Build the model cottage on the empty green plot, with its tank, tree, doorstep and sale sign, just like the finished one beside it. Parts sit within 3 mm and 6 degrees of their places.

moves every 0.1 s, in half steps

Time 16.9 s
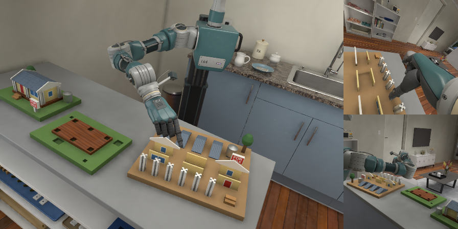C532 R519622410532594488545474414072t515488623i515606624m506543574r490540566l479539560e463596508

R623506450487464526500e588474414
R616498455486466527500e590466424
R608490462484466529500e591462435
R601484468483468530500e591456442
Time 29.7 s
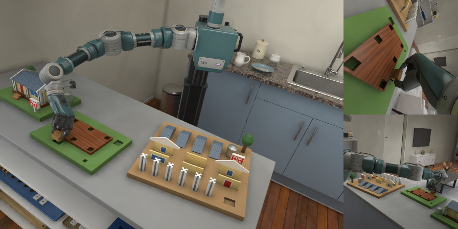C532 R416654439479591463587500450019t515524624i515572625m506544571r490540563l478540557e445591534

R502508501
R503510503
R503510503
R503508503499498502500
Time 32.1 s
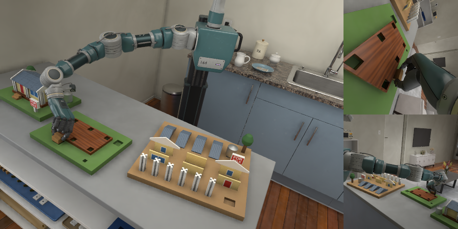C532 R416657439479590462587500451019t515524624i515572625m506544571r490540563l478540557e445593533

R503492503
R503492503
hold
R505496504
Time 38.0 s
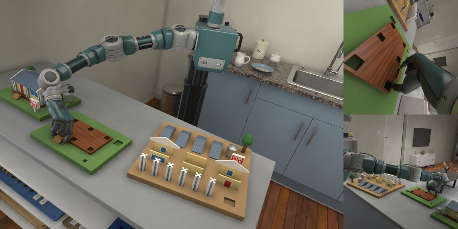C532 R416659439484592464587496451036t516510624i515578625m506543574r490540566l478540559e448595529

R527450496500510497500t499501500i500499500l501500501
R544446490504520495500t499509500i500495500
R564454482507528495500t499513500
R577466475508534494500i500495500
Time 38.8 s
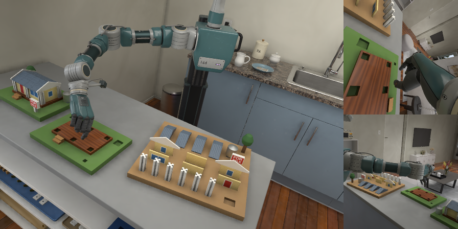C532 R441646431480596479560495420020t515522624i515571625m506543574r490540566l479539560e443586539

R580486475508538491500i500499500m499500500r499500500l500499500
R580486475506538492500m500500501r500500501
R580488475505538491500i500501500l500500501
R580486475503538490500r500500501
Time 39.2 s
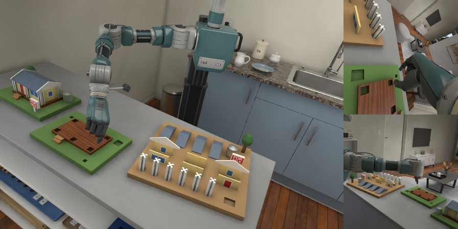C532 R457643426482598489536497407019t515523624i515570625m506543574r490540566l479539559e444584533

R579486476502538488500
R580488478502540488500
R580488478502540488500e523494452
R579486476502538488500e529490446
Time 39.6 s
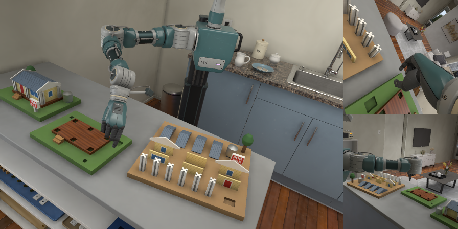C532 R472641422487599495512496401019t515523624i515571626m507543574r490540566l479539560e449583524

R579486476502538488500
R579490476500538490500
R579492476500538490500
R570496480500532490500
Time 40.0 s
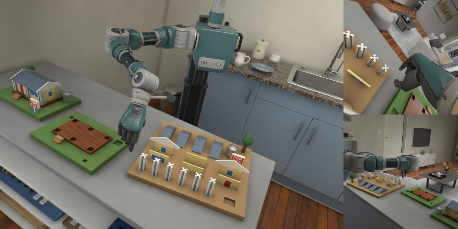C532 R488639416494600499484498401019t515523624i515571626m507543574r490540566l479539560e456582513

R557500484499526492500
R535506492499518494500
R518510497
R507512501501504498500
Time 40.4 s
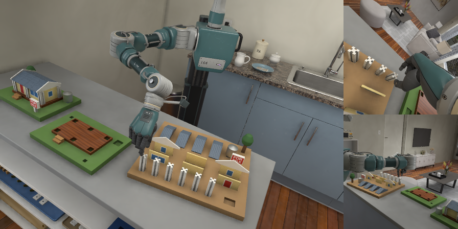C532 R499640413499600499467499406019t515523624i515571626m507543574r490540566l479539560e461583507

R503510503
R503504503500500500500
hold
hold
hold
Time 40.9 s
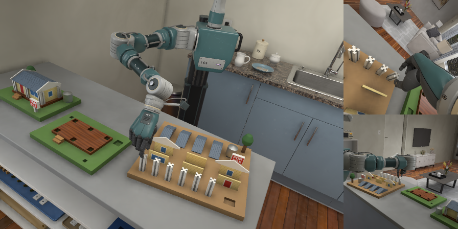C532 R499642413500600500467500406019t515523624i515571626m507543574r490540566l479539560e462584506

hold
hold
R500500500
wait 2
R502498504
hold
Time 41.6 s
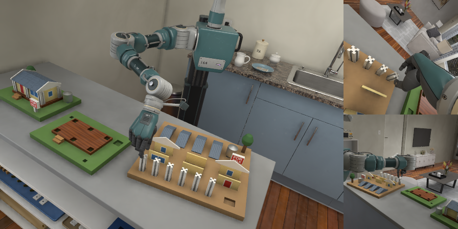C532 R499642413500600500467500406019t515523624i515571626m507543574r490540566l479539560e462584506

hold
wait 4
R503504503
R503518500
R503534500499498502500e505506494
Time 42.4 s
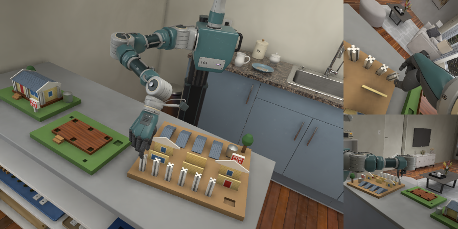C532 R499644413500600500467500406019t515523624i515571626m507543574r490540566l479539560e462585506

R503536500e505510497
R502528501t500502500i500497500e503514500
R502518504t500505500i500495500e502508501
R502512504i500495500
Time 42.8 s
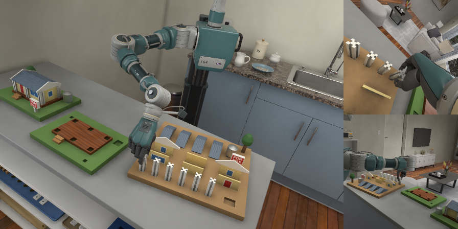C532 R499650413499600500468499405016t515525624i515568626m507543574r490540566l479539560e463586506

Rt500504500i500494500
Rt499504500i500494500
R503498503t499504500i500494500
Rt500504500i501494500
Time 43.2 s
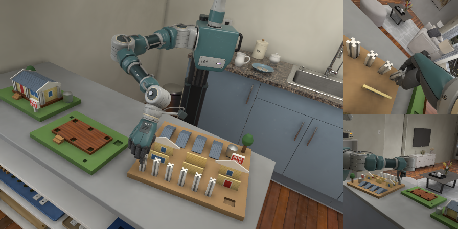C532 R499651413499600499468499405008t515530624i515561626m507543574r490540566l479539560e463587506

Rt500501499i500497499
Rt501502499i501497498m500500499r500500498l500500499
Rm500500498l500500498
Rm500500497r500500497l500500498
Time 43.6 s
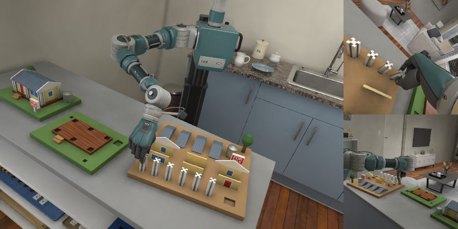C532 R499651413499600499467499405007t515530624i516560625m507543574r490540565l479539559e463587506

Ri500498500r500501498
hold
hold
R502490501
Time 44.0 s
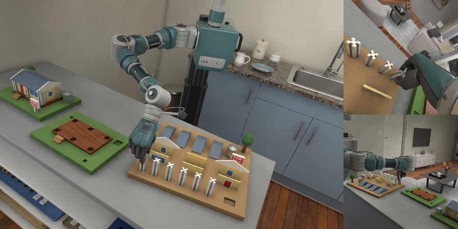C532 R499651413499600499468499405007t515530624i516560626m507543571r490541563l478539557e463587506

R499480504
R484468510500502500500
R465462518
R436468531500504500500
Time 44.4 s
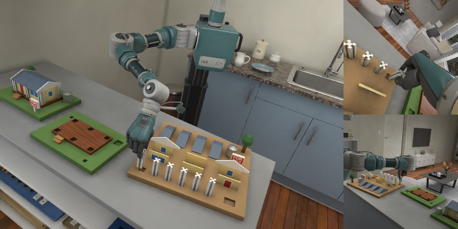C532 R495645414499600500467499406007t515530624i516560626m507543571r490541563l478539557e460584508

R414476539500506500500
R401484546500506500500
R400486547500506500500e457488566
R397490548500506500500
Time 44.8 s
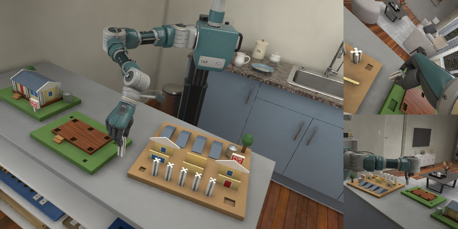C532 R475641423499600499463499407007t515530624i516560626m507543571r490541563l478539557e450583522

R398490546500506500500
R397492548500506500500
R397492548500508500500
R397492548502508501500
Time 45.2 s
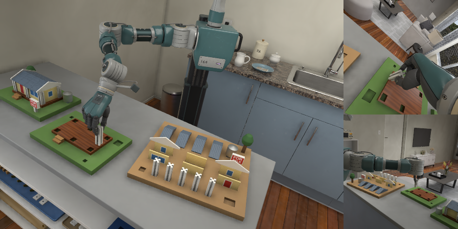C532 R452640432500600499458499409007t515530624i516560626m507543571r490541563l478539557e444582536

R397492548502506501500
R397492548500506500500
R397494548500506500500
R397494548500506500500
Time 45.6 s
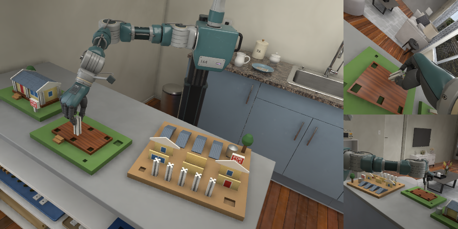C532 R430639441500600500454500411007t515530624i516560626m507543571r490541563l478539557e440581547

R401496546499508502500
R419500540
R439504530502504501500
R465510518
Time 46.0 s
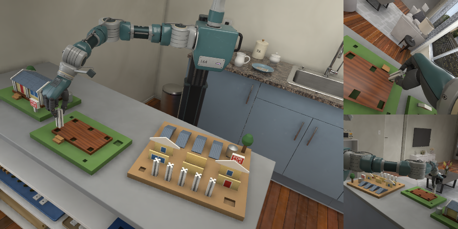C532 R411639449499600500451500413007t515530624i516560626m507543571r490541563l478539557e439581552

R488514508
R500512503499500502500
R503506503
hold
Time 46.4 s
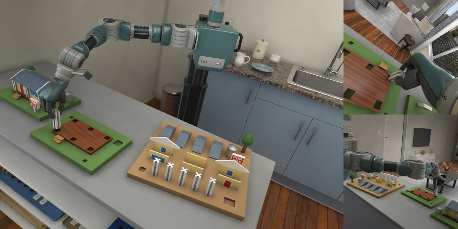C532 R409642450499600500450499413007t515530624i516560626m507543571r490541563l478539557e439582552

hold
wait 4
R502500501
R502504501500502497500
R502510501
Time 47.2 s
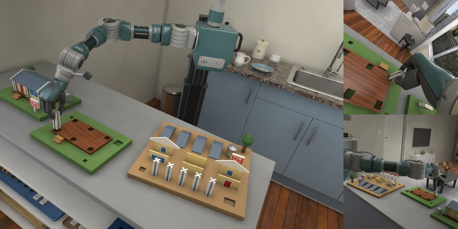C532 R409642450499600500450500413007t515530624i516560626m507543571r490541563l478539557e439582552

R501510498501502498500
R503510500500502500500
R502510501
R502510504
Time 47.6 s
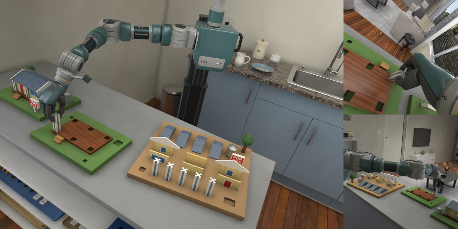C532 R409645449500600500449500414007t515530624i516560626m507543571r490541563l478539557e440582551

R503508503
R503508503
R503510503e499496492
R503508503
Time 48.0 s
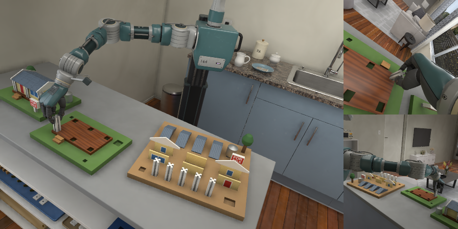C532 R409648449500600500449500414007t515530624i516560626m507543571r490541563l478539557e440582550

R502506501
hold
R503500503
hold
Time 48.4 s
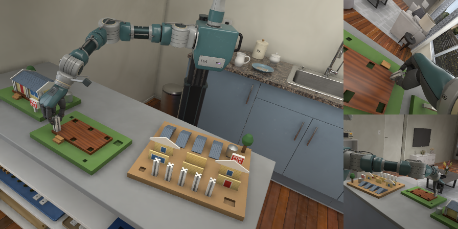C532 R409649449500600500449500414007t515530624i516560626m507543571r490541563l478539557e440582550

hold
hold
R503500503t500501500i500499500
R503502503t499500500i500499500
Rt500499500i500501500
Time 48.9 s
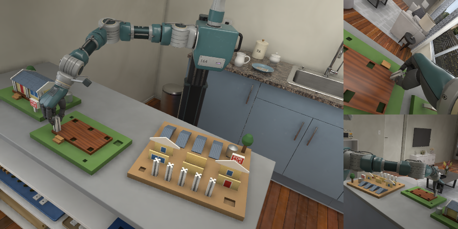C532 R409649449500600500449500414008t515530624i516561626m507543571r490541563l478539557e440582550

Rt500498500i500502500
Rt501497500i500503500
R503498503t500496500i499505500
Rt500495500i499508500m500500502r500500502l500500501
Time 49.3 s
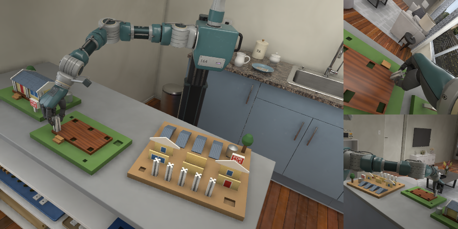C532 R409649449500600500449500414013t515526624i516564626m507543571r490541563l478539557e440582550

Rt500497500l500500502
Rm500500502r500500502
R503494503
R503482503m500500501r500499501
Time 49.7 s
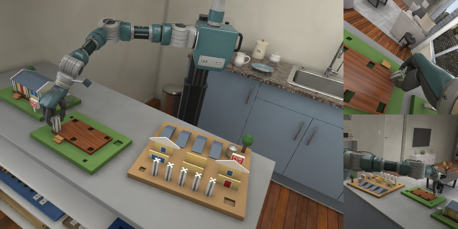C532 R409649449500600500449500414018t515523624i515570626m507543573r490541565l478539559e440582550

R507466501
R519454495
R540452486500498500500
R572462471500496500500
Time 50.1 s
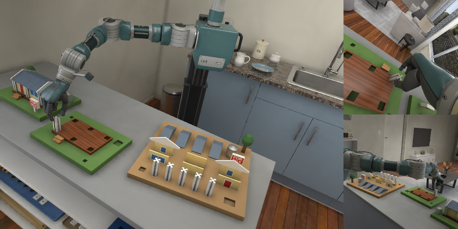C532 R411642449500600500449500414019t515523624i515570626m507543574r490540566l478539559e440581551

R597478463500494500500
R607488458500494500500
R609494457500494500500
R609496457500494500500e511498452
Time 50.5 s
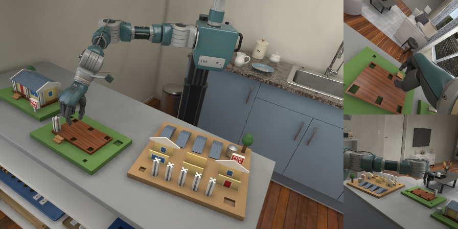C532 R434638439500600500453500412019t515523624i515570626m507543574r490540566l478539559e441581544

R609498457500494500500e513496449
R609498457500494500500e518498443
R608498459500494500500e522502438
R608496459500494500500e526502436
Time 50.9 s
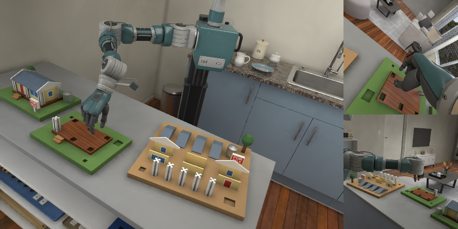C532 R457638430500600500457500410019t515523624i515570626m507543574r490540566l478539559e445581533

R608498459500492500500e530502434
R608498459500492500500e536502431
R607498458500494500500e540504432
R607498458500494500500e544506433
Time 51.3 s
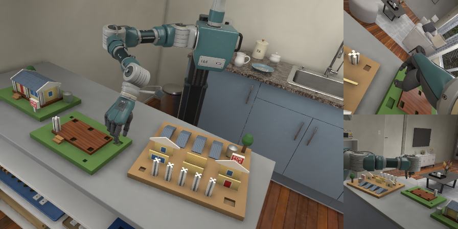C532 R479638421500600500461500408019t515523624i515570626m507543574r490540566l478539559e452581519

R608500459500494500500
R608502459498494499500e554504433
R604502461498494499500e556502437
R586504467e551500446
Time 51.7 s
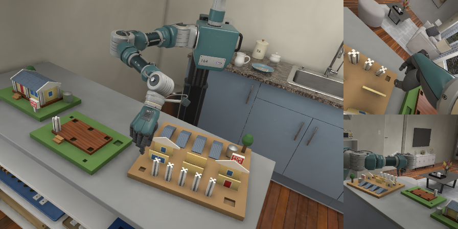C532 R502638412500600500465500406019t515523624i515570626m507543574r490540566l478539559e464582505

R563508476499496502500e543504460
R536510488e525510479
R515512497
R503514503
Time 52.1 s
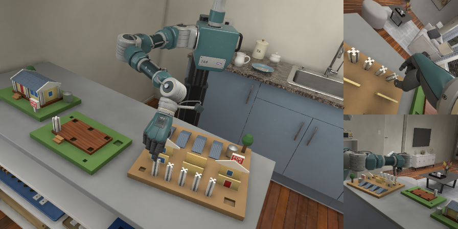C532 R511640408500600500467500406019t515523624i515570626m507543574r490540566l478539559e469583499

R503508503
hold
R503500503
hold
hold
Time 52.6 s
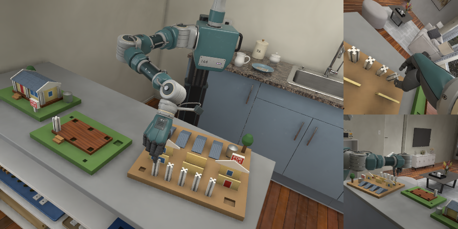C532 R511642408500600500467500406019t515523624i515570626m507543574r490540566l478539559e470584499

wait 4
R502502501
R500518503
R502534504
R502536504
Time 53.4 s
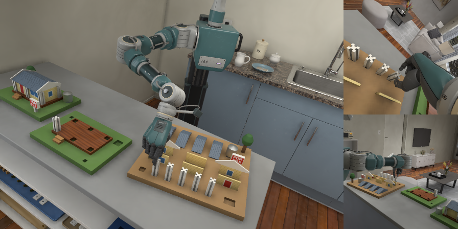C532 R511645409500600500467500406019t515523624i515570626m507543574r490540566l478539559e470585499

R502528501t500503500i500496500
R502518501t500505500i500493500
R503510503i500493500
Rt500504500i501493499
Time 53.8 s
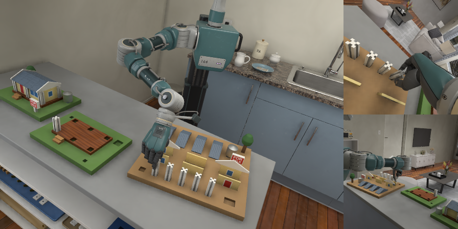C532 R511651408500600500467500406012t515527624i515564626m507543574r490540566l478539559e470588499

Rt500504500i501493500
R500498503t500504500i501494500
Rt499500500i500499500
Rt500502499i500497498m500500499r500500499l501500499
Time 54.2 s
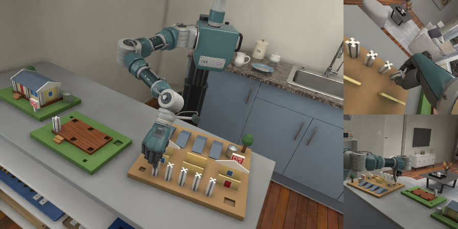C532 R511651409500600500467500406007t515529625i516560626m507543574r490540566l478539559e470588499

Rm500500498r500501498l501500498
R503494503t501506499i501496499m500500497
R503486503r500501498l500500498
R495474506
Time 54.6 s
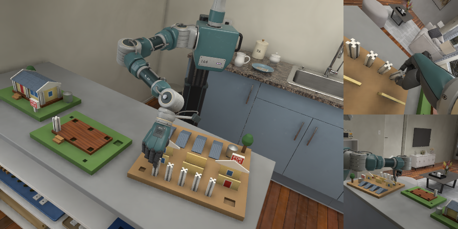C532 R511650409500600500467500406007t515530624i516560626m507544571r490541564l479539557e470587499

R479464516
R458464533500502500500e463476529
R435472548500504500500
R418480560501506498500
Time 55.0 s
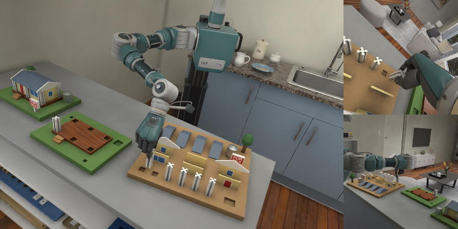C532 R502643414500600500466499406007t515530624i516560626m507544571r490541563l479539557e462583506

R410484566501506498500
R409490568500506500500
R409492568500506500500e450494581
R407494566502506501500e455492584
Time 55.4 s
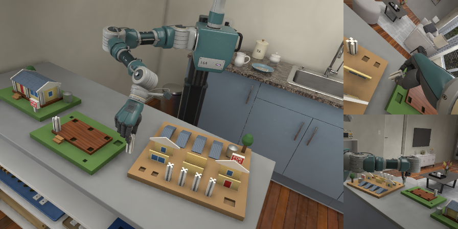C532 R482641428500600499461500408007t515530624i516560626m507544571r490541563l479539557e449583523

R407494566502506501500e460490584
R409496568500506500500
R410492566500506500500
R407492566502506501500
